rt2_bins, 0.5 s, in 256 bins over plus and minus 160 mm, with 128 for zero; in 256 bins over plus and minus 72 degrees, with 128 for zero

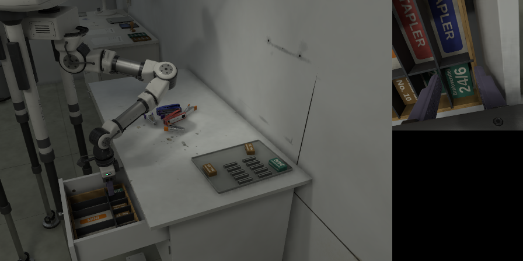R 410 -276 51, 2 0 -100, -47 88 0, 45. Base. Camera 843 -1331 942, -8 86 -50, 100 9 0

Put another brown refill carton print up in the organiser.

0 128 128 136 128 128 128 155 128 128 128
